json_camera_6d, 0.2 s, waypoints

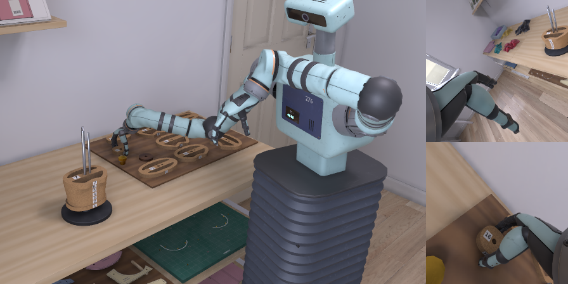R -369 29 1972, -7 90 43, -70 -35 62, 66, tips 12 0 105, 18 78 105, 4 79 105. L 45 -16 1247, -6 90 42, 86 -17 48, 81, tips 13 10 103, 18 -89 104, 3 -90 105. Base. Camera 1668, 6 -90 -42
{"right": {"position": [-0.369, 0.029, 1.972], "rotation": [-0.707, 0.256, -0.659, -0.703, -0.352, 0.618], "gripper": 0.066, "thumb": [0.012, 0.000, 0.105], "index": [0.018, 0.078, 0.105], "middle": [0.004, 0.079, 0.105]}, "left": {"position": [0.045, -0.016, 1.247], "rotation": [-0.506, -0.395, 0.766, 0.860, -0.166, 0.482], "gripper": 0.081, "thumb": [0.013, 0.010, 0.103], "index": [0.018, -0.089, 0.104], "middle": [0.003, -0.090, 0.105]}, "base": [0.000, 0.000, 0.000]}

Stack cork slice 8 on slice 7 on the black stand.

{"right": {"position": [-0.367, 0.006, 1.963], "rotation": [-0.703, 0.258, -0.663, -0.708, -0.344, 0.616], "gripper": 0.066, "thumb": [0.013, -0.001, 0.104], "index": [0.018, 0.078, 0.105], "middle": [0.004, 0.079, 0.105]}, "left": {"position": [0.045, -0.017, 1.248], "rotation": [-0.507, -0.395, 0.766, 0.860, -0.167, 0.483], "gripper": 0.081, "thumb": [0.013, 0.010, 0.103], "index": [0.018, -0.089, 0.104], "middle": [0.003, -0.090, 0.105]}, "base": [0.000, 0.000, 0.000]}
